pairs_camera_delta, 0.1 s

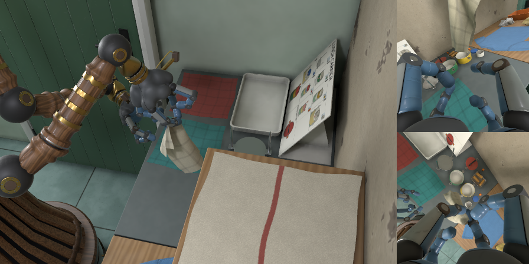R -60 -46 1280, 52 55 65, -11 80 -59, 0, tips 0 -3 174, 34 0 132, 1 15 178, -34 0 132. L -139 6 1567, 70 65 -29, -57 28 -77, 62, tips 0 39 177, 34 0 132, 0 -42 179, -34 0 132. Base. Camera 2155, -6 -66 -75

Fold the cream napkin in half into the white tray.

R: position x=+5 y=-6 z=+0 rotation rx=+1.6 ry=+3.1 rz=+1.8 thumb thumb_x=+0 thumb_y=+5 thumb_z=-4 index index_x=+0 index_y=+0 index_z=+0 middle middle_x=+0 middle_y=-11 middle_z=-6 ring ring_x=+0 ring_y=+0 ring_z=+0 | L: position x=+2 y=+5 z=-6 rotation rx=+1.3 ry=+4.2 rz=-3.8 grip=-1 thumb thumb_x=+0 thumb_y=+0 thumb_z=+0 index index_x=+0 index_y=+0 index_z=+0 middle middle_x=+0 middle_y=+0 middle_z=+0 ring ring_x=+0 ring_y=+0 ring_z=+1
